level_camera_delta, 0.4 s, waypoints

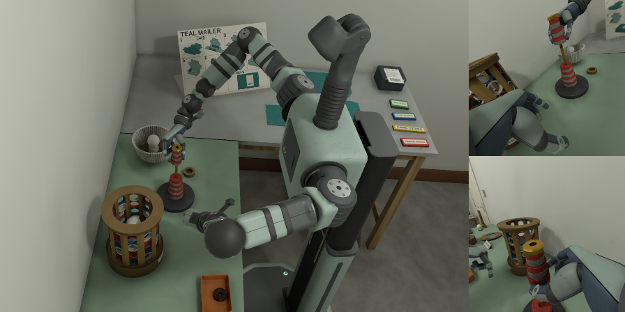R -71 1165 1136, 27 64 -72, -93 -1 -36, 20, tips 12 16 105, 13 61 105, 5 37 53, -8 36 47. L 21 1250 945, 19 89 41, 92 -1 -40, 38, tips 13 -5 104, 13 -74 106, 5 -36 62, -8 -34 55. Base. Camera 1368, 8 70 71, 99 -11 0

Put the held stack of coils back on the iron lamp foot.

R500507500500500500485t502515497i502488498m500500500r500500500 L500500500500500500501t500500500i500500500m500500499r500500500 B500500500
